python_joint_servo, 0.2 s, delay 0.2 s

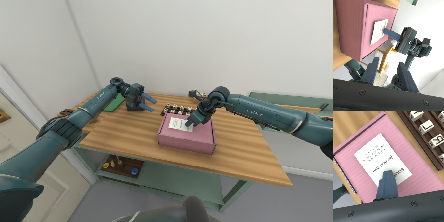R joints 83 26 -85 89 -95 64 -2, 531 -3 94, 20 42 -88, 90 -43 0, 0. L joints 62 35 -42 57 -53 99 17, 532 173 177, -24 -92 -30, 6 -33 94, 41. Torso joints 350. Base. Camera 113 18 473, 79 16 -60, 20 -98 0
right.servo_j([1.450, 0.459, -1.490, 1.561, -1.665, 1.110, -0.029])
right.gripper.move(0.000)
left.servo_j([1.081, 0.611, -0.740, 1.002, -0.916, 1.723, 0.291])
left.gripper.move(0.041)
torso.move(0.350)
base.move(0.000, 0.000, 0.000)

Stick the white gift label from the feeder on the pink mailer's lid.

right.servo_j([1.441, 0.453, -1.496, 1.552, -1.666, 1.105, -0.033])
left.servo_j([1.071, 0.658, -0.718, 1.045, -0.897, 1.699, 0.332])
left.gripper.move(0.050)
